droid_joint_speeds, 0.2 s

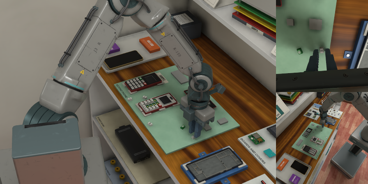R joints 45 44 -34 113 41 36 -42, 205 -445 36, 0 0 -100, -90 -44 0, 15. Torso joints 566. Base. Camera -818 -54 1094, 76 -15 -64, -19 -98 0

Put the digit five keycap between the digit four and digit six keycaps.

[0.05, 0.07, 0.07, -0.01, 0.05, -0.06, -0.04, 0.86, 0.000, 0.000, 0.000, 0.00]
